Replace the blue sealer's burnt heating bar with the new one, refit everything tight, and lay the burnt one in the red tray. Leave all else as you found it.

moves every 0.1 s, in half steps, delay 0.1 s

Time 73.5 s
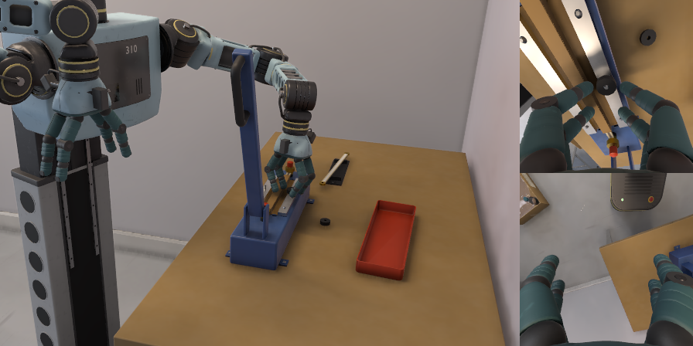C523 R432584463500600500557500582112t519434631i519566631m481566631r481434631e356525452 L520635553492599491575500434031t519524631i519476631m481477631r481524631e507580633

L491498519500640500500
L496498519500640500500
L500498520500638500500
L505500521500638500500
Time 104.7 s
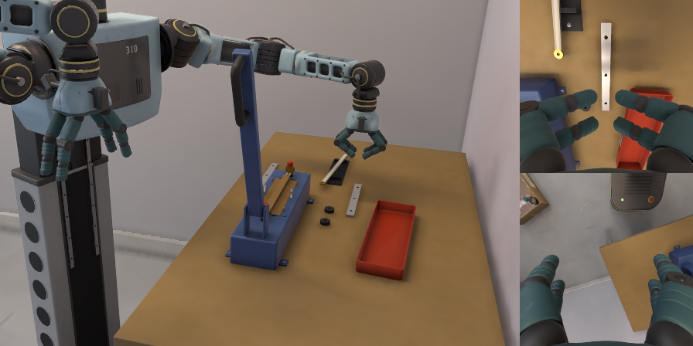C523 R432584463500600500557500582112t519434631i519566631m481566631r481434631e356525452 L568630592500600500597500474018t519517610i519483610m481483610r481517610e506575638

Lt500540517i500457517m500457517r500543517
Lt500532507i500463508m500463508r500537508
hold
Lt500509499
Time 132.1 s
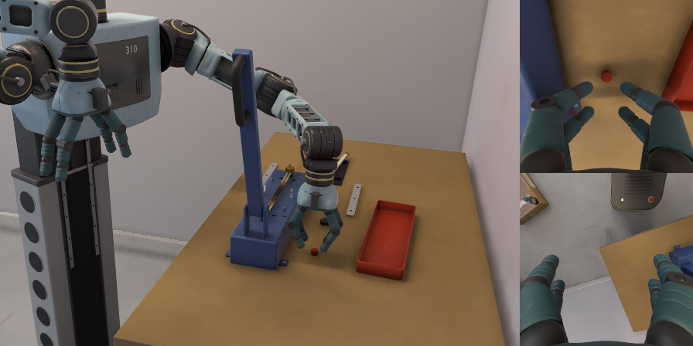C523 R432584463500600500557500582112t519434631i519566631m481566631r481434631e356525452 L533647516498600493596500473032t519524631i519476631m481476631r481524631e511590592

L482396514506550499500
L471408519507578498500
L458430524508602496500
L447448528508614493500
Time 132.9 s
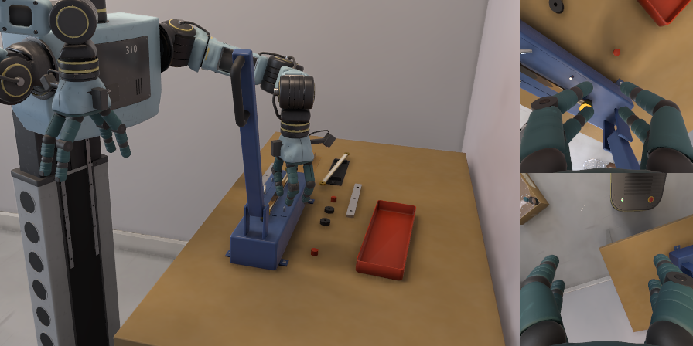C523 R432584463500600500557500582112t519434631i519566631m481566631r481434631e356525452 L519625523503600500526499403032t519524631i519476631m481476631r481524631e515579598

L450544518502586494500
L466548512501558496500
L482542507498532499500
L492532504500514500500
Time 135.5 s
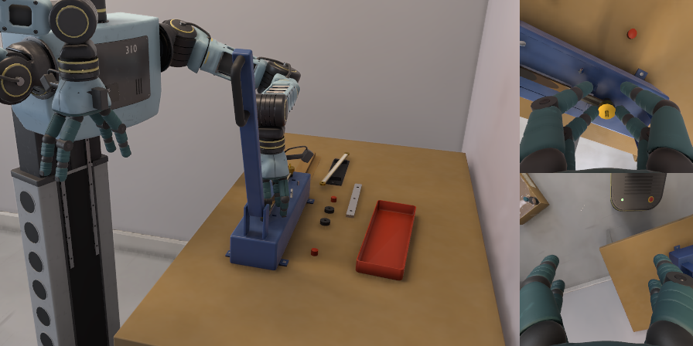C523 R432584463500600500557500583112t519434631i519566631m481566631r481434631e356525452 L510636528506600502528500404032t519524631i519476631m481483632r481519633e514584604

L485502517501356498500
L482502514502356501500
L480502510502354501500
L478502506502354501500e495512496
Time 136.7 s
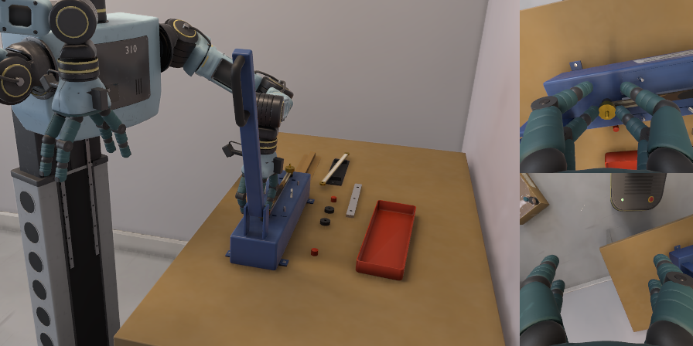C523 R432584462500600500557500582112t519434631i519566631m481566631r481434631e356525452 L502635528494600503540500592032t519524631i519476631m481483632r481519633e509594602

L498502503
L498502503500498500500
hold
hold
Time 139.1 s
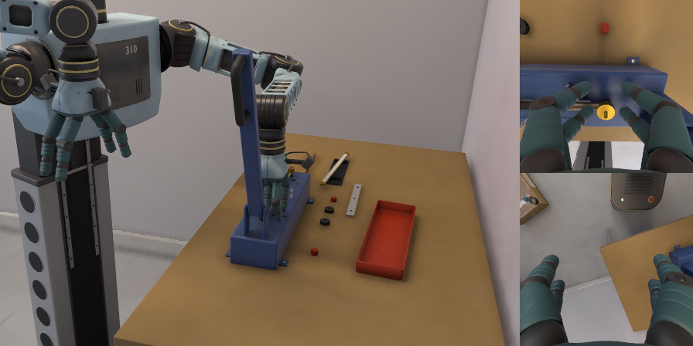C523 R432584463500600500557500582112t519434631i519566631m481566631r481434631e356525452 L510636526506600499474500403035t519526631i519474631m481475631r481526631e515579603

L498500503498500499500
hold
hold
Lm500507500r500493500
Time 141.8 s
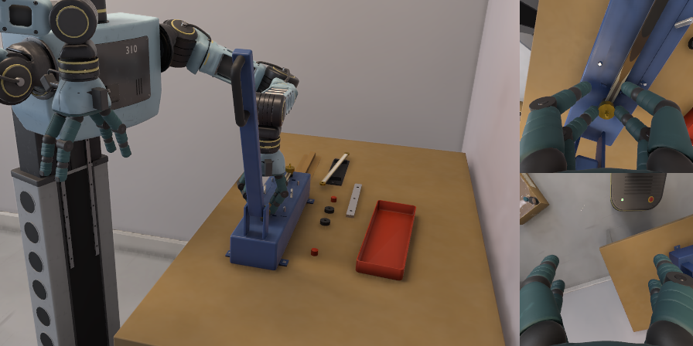C523 R432584463500600500557500583112t519434631i519566631m481566631r481434631e356525452 L505635531499600506597500526035t519526631i519474631m481483633r481518633e512587604

L481500489502354501500
L485500487500362500500
L490500490500404500500
L495500496499452502500
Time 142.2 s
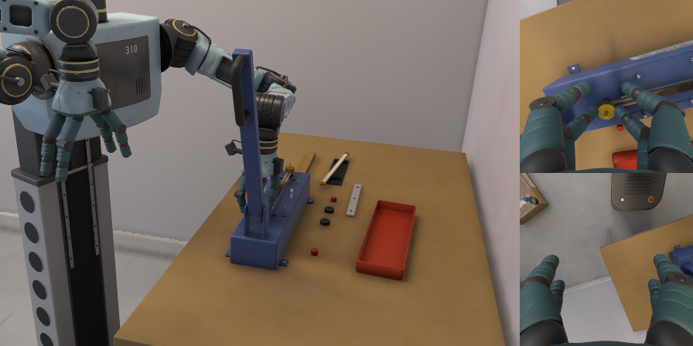C523 R432584463500600500557500583112t519434631i519566631m481566631r481434631e356525452 L502635529494600504544499590035t519526631i519474631m481483633r481517633e511591603

hold
L498500503
L498500503500500500500
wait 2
L498498503m500503499r500497499
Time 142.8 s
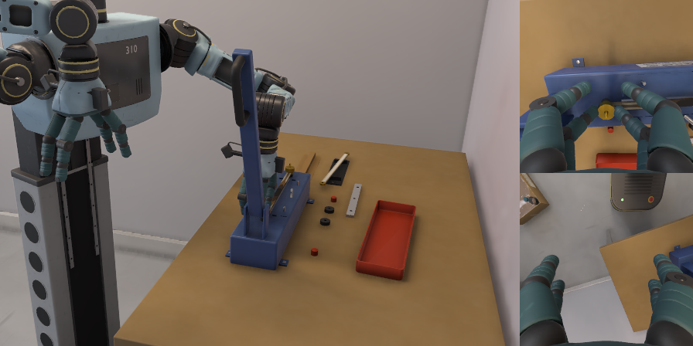C523 R432584462500600500557500582112t519434631i519566631m481566631r481434631e356525452 L502635528493600503532500595035t519526631i519474631m481483633r481517633e510592603

L498496503500510500500m500501500r500499500
L501496508500550500500t500501500i500499500m500499500r500501500
L505498514500596500500t500504500i500496500m500498500r500503500
L513498517498628499500t500502500i500498500m500497499
L517498515498640499500t500499500i500501500r500502499
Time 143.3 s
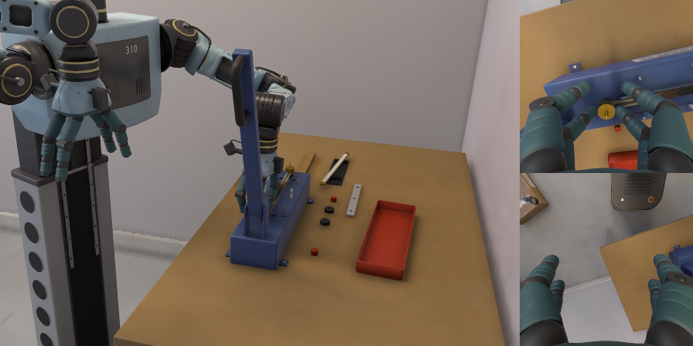C523 R432584463500600500557500583112t519434631i519566631m481566631r481434631e356525452 L502635529494600504555500583038t519527631i519473631m481480633r481520633e511591603

L519498511500644500500
L520500507500644500500m500493499r500507499
L520500503500644500500m500495499r500505499
L521498498500644500500
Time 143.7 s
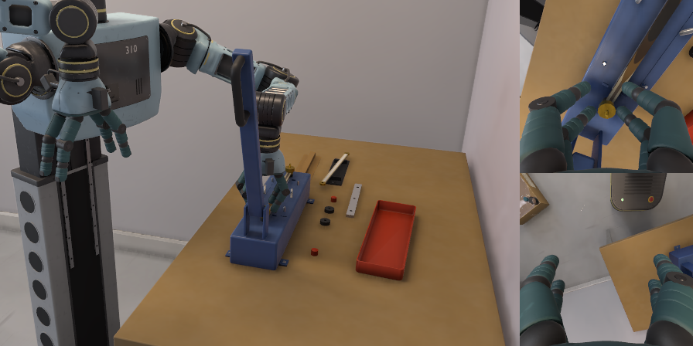C523 R432584463500600500557500582112t519434631i519566631m481566631r481434631e356525452 L505635531499600507599500513036t519526631i519474631m481477632r481523632e513587604

L519498494501644498500
L517498490501644498500
L512498487498644499500r500499500
L507500483500644500500m500501500
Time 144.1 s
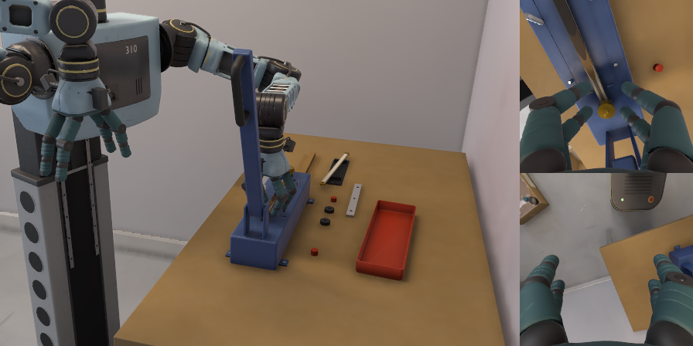C523 R432584463500600500557500582112t519434631i519566631m481566631r481434631e356525452 L509635530505600506573500432036t519526631i519474631m481474631r481526632e514583603

L504502481498646499500
L501504481498638499500
L499502487498596499500
L499500494500548500500
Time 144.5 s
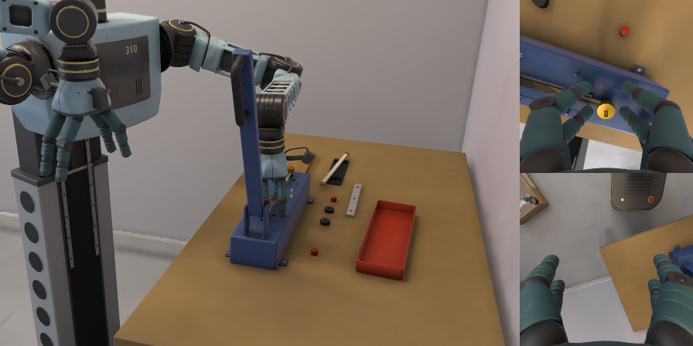C523 R432584463500600500557500582112t519434631i519566631m481566631r481434631e356525452 L510635527507600500495500400036t519526631i519474631m481474631r481525632e515580603

hold
hold
hold
Lm500507500r500493500
Lm500511500r500488500
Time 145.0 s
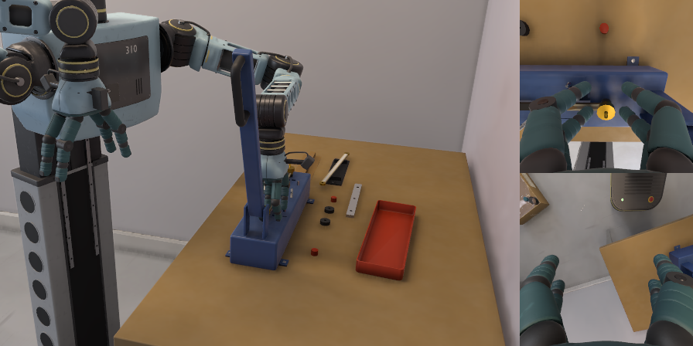C523 R432584463500600500557500582112t519434631i519566631m481566631r481434631e356525452 L510636526507600499474500403036t519526631i519474631m481475631r481525632e515579603

Lm500510500
hold
Lm500509499r500493498
Lm500513497r500489496
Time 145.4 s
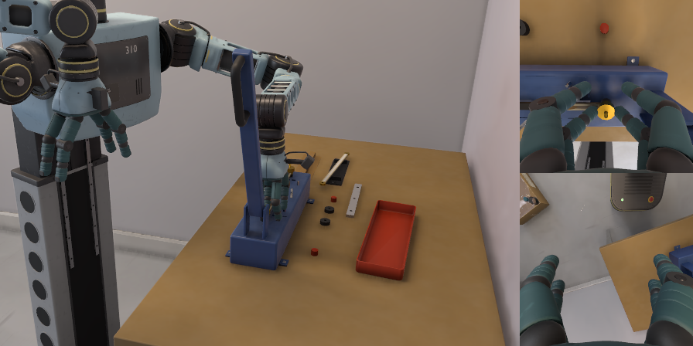C523 R432584463500600500557500582112t519434631i519566631m481566631r481434631e356525452 L510635526507600499474500403036t519526631i519474631m481482632r481518632e515579603

Lm500515496r500486495
Lm500517494r500484494
Lm500518493r500482493
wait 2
L499500509500452500500
L498500516498404499500
L496500522498368499500
L492500524500358500500
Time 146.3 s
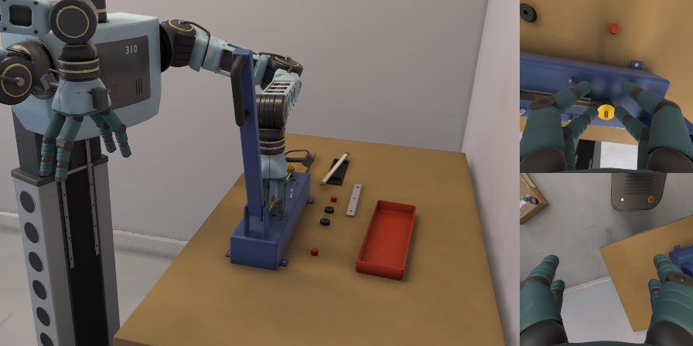C523 R432584463500600500557500583112t519434631i519566631m481566631r481434631e356525452 L510636527507600500498500400036t519526631i519474631m481483632r481517632e515580603

L487500521500356500500
L484500518500356500500e496514499
L481500513500358500500
L479500512500358500500
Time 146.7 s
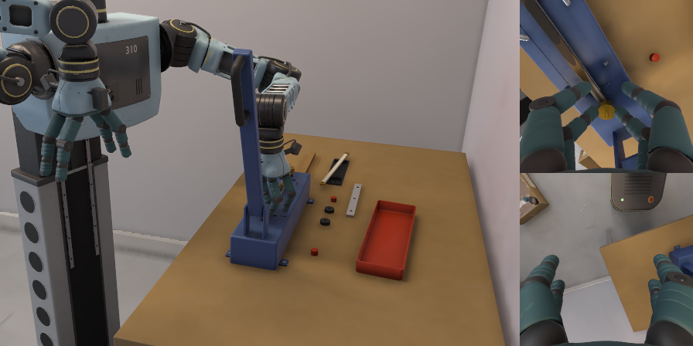C523 R432584463500600500557500582112t519434631i519566631m481566631r481434631e356525452 L509636530505600505567500426036t519526631i519474631m481483632r481517632e514583604

L478500506500358500500
L476500502500356500500
L478500496500356500500
L480500493500356500500
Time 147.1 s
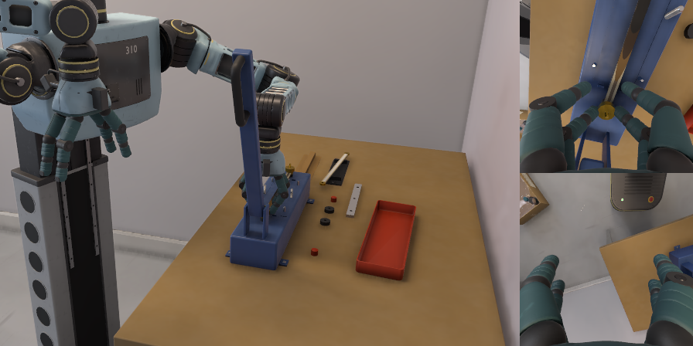C523 R432584463500600500557500582112t519434631i519566631m481566631r481434631e356525452 L505635531500600507599499514036t519526631i519474631m481483632r481518632e513587604

L481500489499356502500
L485500487499364502500
L490500490499406502500
L495500496500452500500
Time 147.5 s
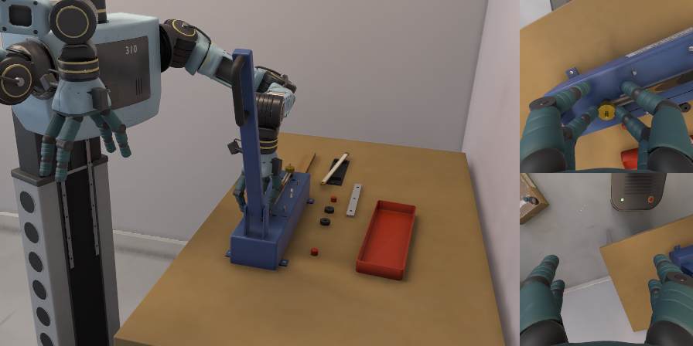C523 R432584463500600500557500582112t519434631i519566631m481566631r481434631e356525452 L502635529495600504554500584036t519526631i519474631m481483632r481518632e511591603

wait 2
L498500503
Lm500502499r500497499
L498498503m500501500r500499500
L499496504500508500500t500501500i500499500m500499500r500501500
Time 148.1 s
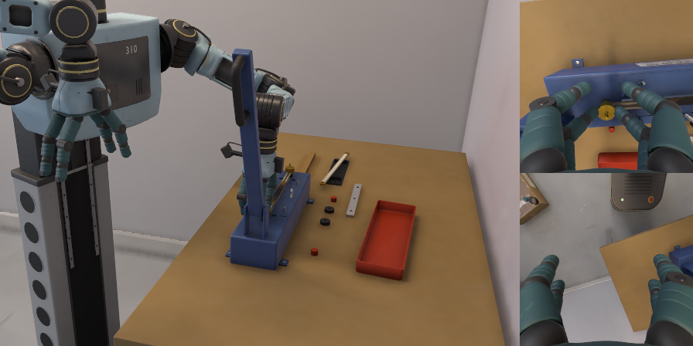C523 R432584463500600500557500582112t519434631i519566631m481566631r481434631e356525452 L501635528494600503535500594036t519526631i519474631m481483632r481518632e510592603

L501496508500548500500t500504500i500496500m500498500r500503500
L507496515500594500500t500501500i500499500
L513498517500628500500t500499500i500501500
L517498515500640500500
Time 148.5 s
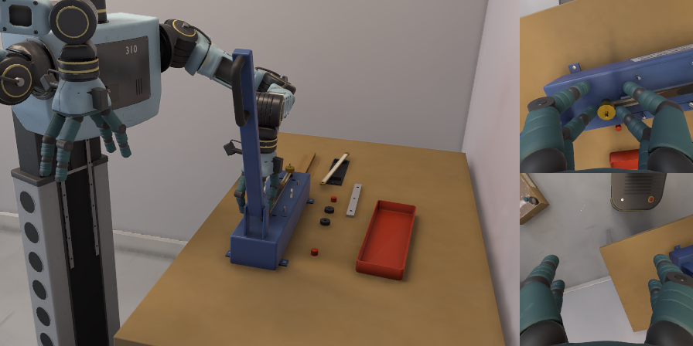C523 R432584463500600500557500583112t519434631i519566631m481566631r481434631e356525452 L502635529495600504557500582040t519528631i519472631m481480633r481520632e511591603

L520498510500642500500
L520498507500642500500t500499500i500501500m500493499r500506499
L520498503501642498500r500505499
L518500499501644498500m500495499
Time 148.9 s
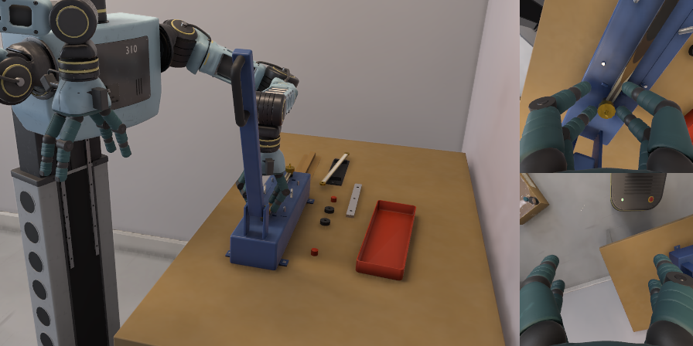C523 R432584463500600500557500582112t519434631i519566631m481566631r481434631e356525452 L505635531499600506599500511036t519526631i519474631m481479632r481522632e513587604

L518500493501644498500
L515500489500644500500
L513498485500642500500
L510500483500642500500
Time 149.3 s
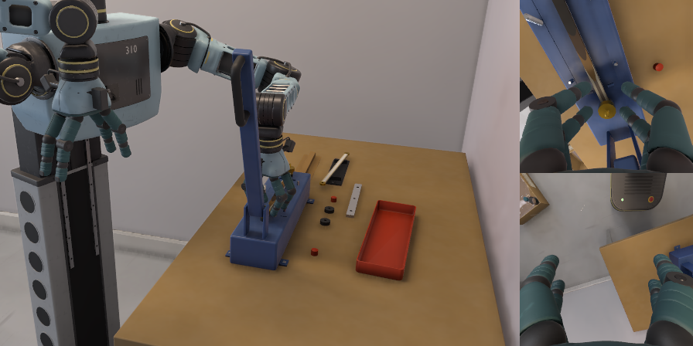C523 R432584463500600500557500582112t519434631i519566631m481566631r481434631e356525452 L509635530505600505572500431036t519526631i519474631m481474631r481526631e514583604

L506500482498644499500m500501500
L500502483498636499500
L498502489498596499500
hold
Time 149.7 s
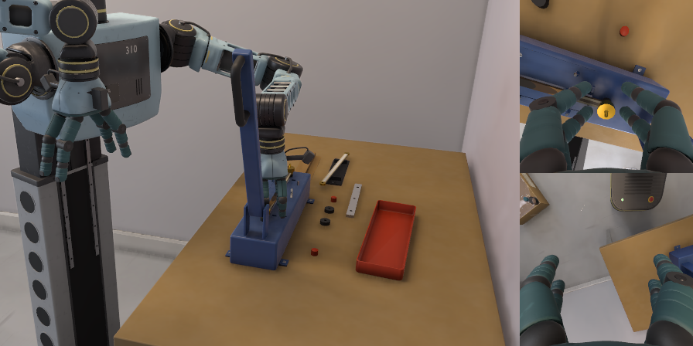C523 R432584463500600500557500582112t519434631i519566631m481566631r481434631e356525452 L510635527507600500495500400036t519526631i519474631m481474631r481526631e515580603

hold
L499498502500502500500
hold
Lm500509500r500492500
Lm500511500r500488500
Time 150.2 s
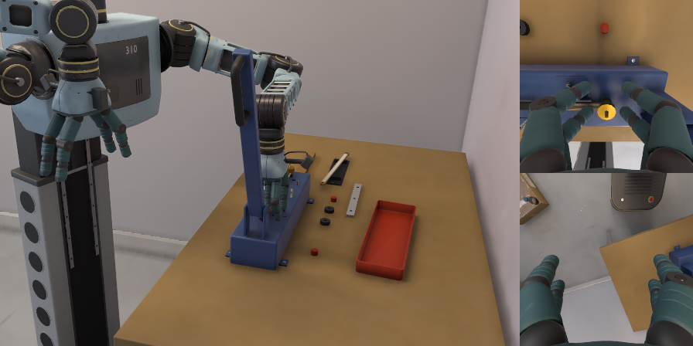C523 R432584463500600500557500582112t519434631i519566631m481566631r481434631e356525452 L510635526507600498474500403036t519526631i519474631m481475631r481526631e515580603

L499500502
hold
Lm500508498r500491498
Lm500512497r500487497
Lm500516496r500484495
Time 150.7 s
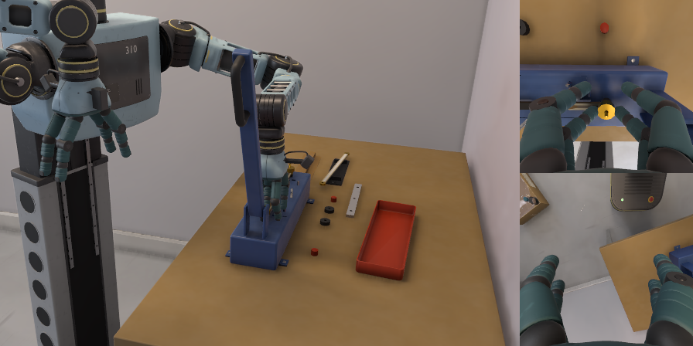C523 R432584463500600500557500582112t519434631i519566631m481566631r481434631e356525452 L510635526507600498474500403036t519526631i519474631m481482632r481518632e515580603

Lm500516495r500483494
Lm500518493r500482493
hold
hold
L499500509500452500500
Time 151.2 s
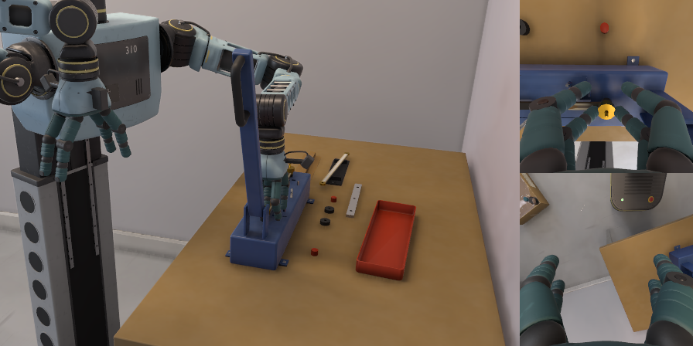C523 R432584463500600500557500582112t519434631i519566631m481566631r481434631e356525452 L510635526507600498474500403036t519526631i519474631m481483632r481517632e515580603

L501500516500404500500
L497500520500368500500
L493500522500360500500e496512502
L487500521500358500500e496512502
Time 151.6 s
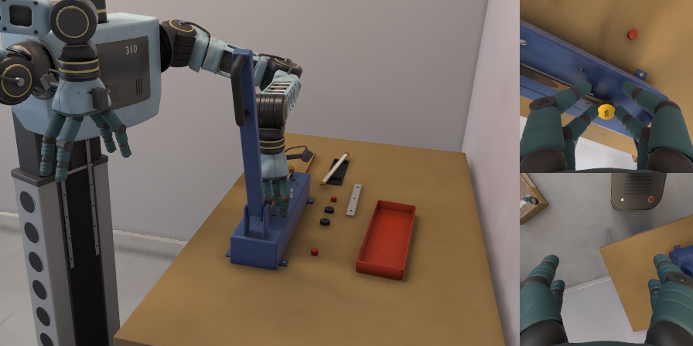C523 R432584463500600500557500582112t519434631i519566631m481566631r481434631e356525452 L510635528506600502529500404036t519526631i519474631m481483632r481518632e515581603

L484500518500356500500
L482500514500356500500
L480500510500356500500
L478500506500356500500
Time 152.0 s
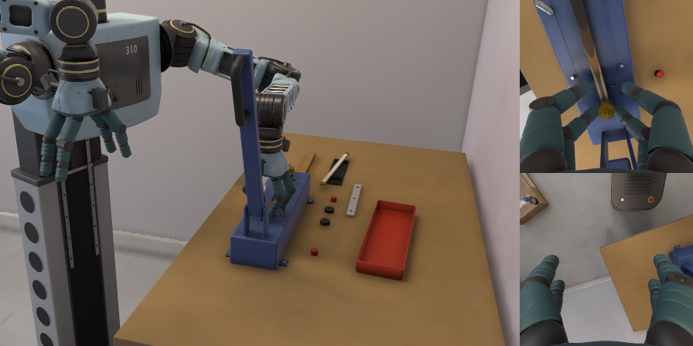C523 R432584463500600500557500582112t519434631i519566631m481566631r481434631e356525452 L508635531503600506592500461036t519526631i519474631m481483632r481518632e514584604

L478500503502356501500
L480500497502358501500
L480500493500358500500
L483500490500358500500
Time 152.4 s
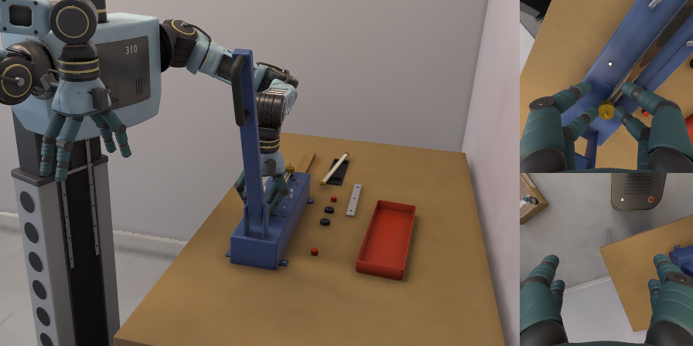C523 R432584462500600500557500582112t519434631i519566631m481566631r481434631e356525452 L504635531497600506589500545036t519526631i519474631m481483632r481518632e512588603

L484500488500364500500
L489500492499404502500
hold
hold
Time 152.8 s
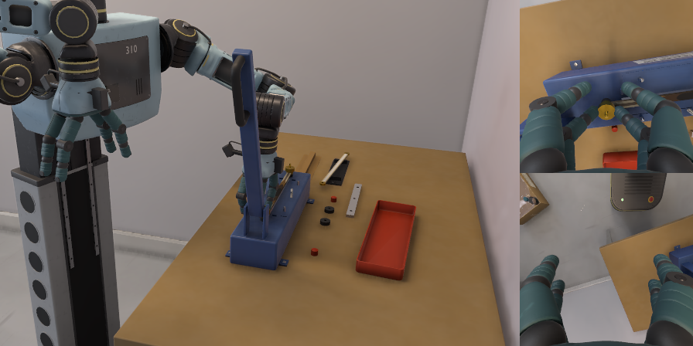C523 R432584462500600500557500582112t519434631i519566631m481566631r481434631e356525452 L502635528494600503538500593036t519526631i519474631m481483632r481518632e510592602

L498500503500498500500
hold
Lm500503499r500497499
L498498503m500501500r500499500
L498496503500508500500t500501500i500499500m500499500r500501500
L501496508500550500500t500504500i500496500m500498500r500503500
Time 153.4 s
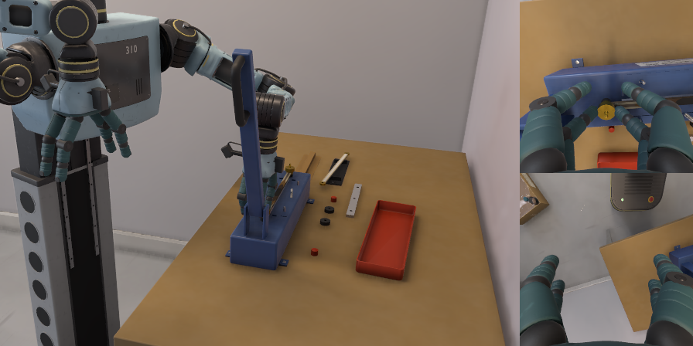C523 R432584463500600500557500583112t519434631i519566631m481566631r481434631e356525452 L502635528494600503535500594036t519526631i519474631m481482633r481518633e510592603

L507496515500596500500t500501500i500499500
L513498517500628500500t500499500i500501500m500498500
L517498515500640500500m500492499r500507499
L519498511500642500500
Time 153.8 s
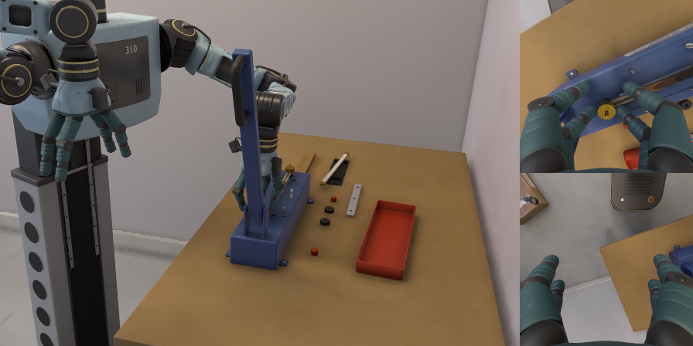C523 R432584463500600500557500583112t519434631i519566631m481566631r481434631e356525452 L503635530495600505572500569039t519527631i519472631m481480633r481521633e511590603

L520498507500644500500i500501500m500495499r500505499
L519500501500644500500m500499499r500501499
L520500497500644500500
L518500493500642500500
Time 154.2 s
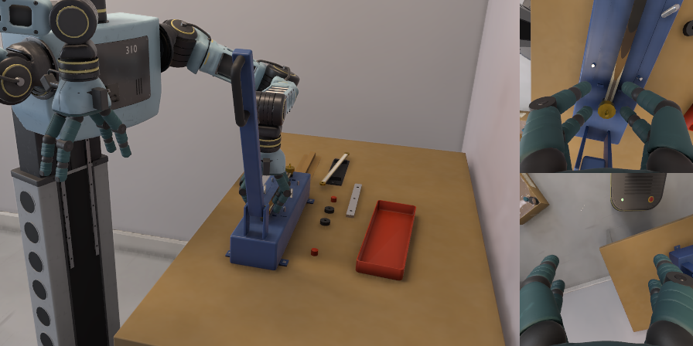C523 R432584463500600500557500582112t519434631i519566631m481566631r481434631e356525452 L506635531501600507599500489036t519526631i519474631m481473632r481527632e513586604

L517498490498642499500
L513498485498642499500
L509500484498644499500
L504500481498644499500
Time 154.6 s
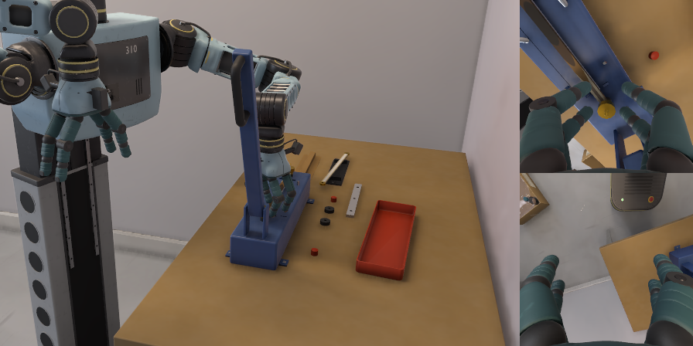C523 R432584463500600500557500582112t519434631i519566631m481566631r481434631e356525452 L509635529505600504556500417036t519526631i519474631m481474631r481526631e514582604

L500502483500636500500
L499502487500594500500
L499502494500548500500
hold
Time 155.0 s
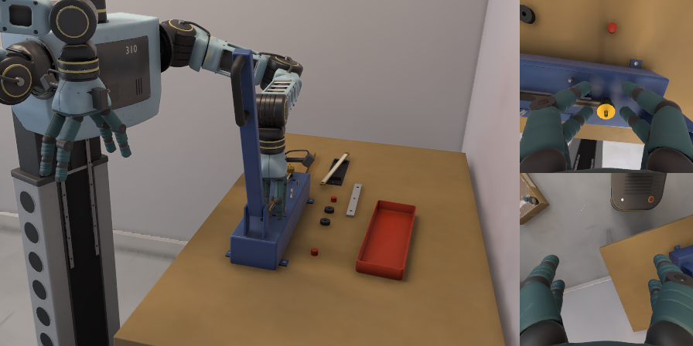C523 R432584463500600500557500582112t519434631i519566631m481566631r481434631e356525452 L510635526506600499480500402036t519526631i519474631m481474631r481526631e515580603

hold
L499498502498500499500
hold
hold
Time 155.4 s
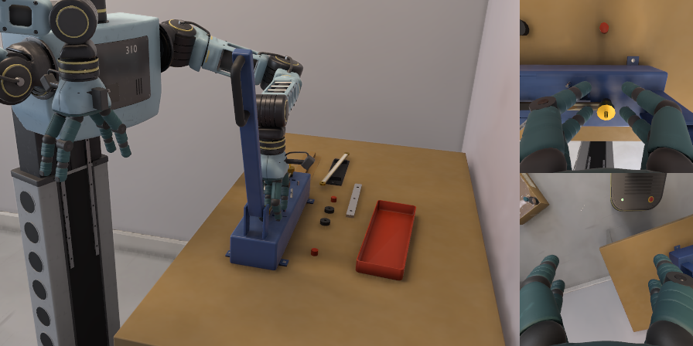C523 R432584463500600500557500582112t519434631i519566631m481566631r481434631e356525452 L510636526506600499474500403036t519526631i519474631m481474631r481526631e515580603

Lm500508500r500492500
Lm500511500r500489500
Lm500511500r500489500
hold
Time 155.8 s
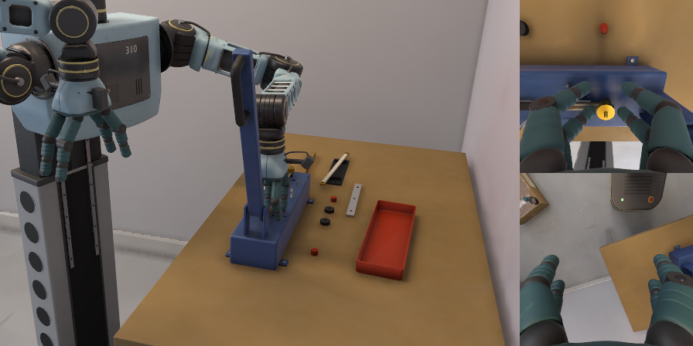C523 R432584463500600500557500582112t519434631i519566631m481566631r481434631e356525452 L510635526507600498474500403036t519526631i519474631m481480631r481520631e515580603

Lm500510499r500492499
Lm500514497r500488498
Lm500515496r500486497
Lm500517494r500484495
